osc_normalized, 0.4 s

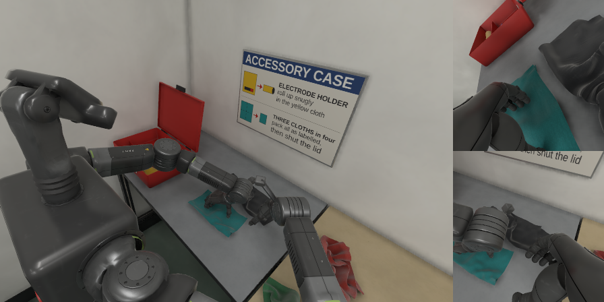R 435 -212 983, -18 48 -86, 98 11 -14, 60, tips 15 9 125, 21 84 125, 4 84 125, -13 85 122, -27 87 110. L 480 -6 815, 0 1 -100, 1 -100 -1, 79, tips 15 0 124, 21 -93 125, 4 -94 125, -13 -94 122, -28 -95 107. Base. Camera -18 -439 1559, 64 54 -55, 67 -74 5

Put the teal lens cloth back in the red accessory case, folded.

[-0.002, 0.000, 0.001, 0.000, 0.000, 0.000, -0.24, 0.000, 0.000, 0.000, 0.000, 0.000, 0.000, 0.000, 0.000, 0.000, 0.000, 0.000, 0.000, 0.000, 0.000, 0.000, -0.005, 0.000, -0.020, 0.000, 0.000, 0.000, -0.62, 0.005, -0.010, -0.001, 0.000, 0.000, 0.000, 0.000, 0.000, 0.000, 0.000, 0.000, 0.000, 0.000, 0.000, 0.000, 0.000, 0.000, 0.000]
